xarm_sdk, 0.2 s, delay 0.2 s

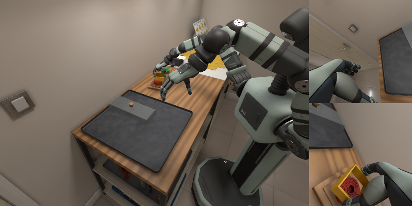R 470 -566 959, 0 0 -100, 96 -29 0, 65, tips 13 1 105, 20 78 105, 6 78 105, -8 36 47. L 519 40 1224, 0 0 -100, -100 0 0, 81, tips 13 10 103, 18 -89 104, 3 -89 105, -11 -90 102. Base. Camera 662 479 1547, -11 -77 -63, -99 15 0
right.set_servo_cartesian([469.8, -565.5, 959.2, 179.8, -0.3, 73.2])
right.set_gripper_position(681)
right.move_thumb(13.0, 0.6, 104.5)
right.move_index(20.0, 77.8, 105.5)
right.move_middle(5.6, 77.8, 104.9)
right.move_ring(-8.2, 35.6, 46.6)
left.set_servo_cartesian([519.4, 39.8, 1223.9, 179.9, 0.1, -90.0])
left.set_gripper_position(850)
left.move_thumb(12.6, 10.3, 103.3)
left.move_index(17.7, -89.0, 104.3)
left.move_middle(3.3, -89.5, 105.3)
left.move_ring(-10.6, -90.1, 102.1)
base.move(0.0, 0.0, 0.0)

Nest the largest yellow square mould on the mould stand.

right.set_servo_cartesian([439.9, -651.4, 952.1, 179.8, -0.1, 63.6])
right.set_gripper_position(527)
right.move_thumb(12.6, 12.9, 105.4)
right.move_index(19.1, 72.8, 106.4)
right.move_middle(5.5, 71.0, 105.1)
right.move_ring(-8.2, 36.1, 46.6)
left.set_servo_cartesian([519.4, 39.9, 1223.8, 179.9, 0.0, -90.0])
